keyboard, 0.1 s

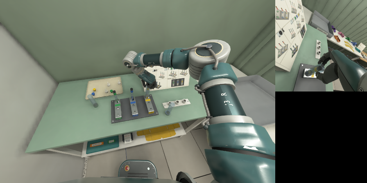R 72 459 428, 1 100 0, 98 -1 -17, 24, tips 15 27 124, 24 66 125, 6 67 125, -10 41 57, -22 41 51. Base. Camera 1476, 0 77 64, 100 0 0

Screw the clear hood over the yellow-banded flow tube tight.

> e9 x15 middle 1 1 0 ring 0 2 -1
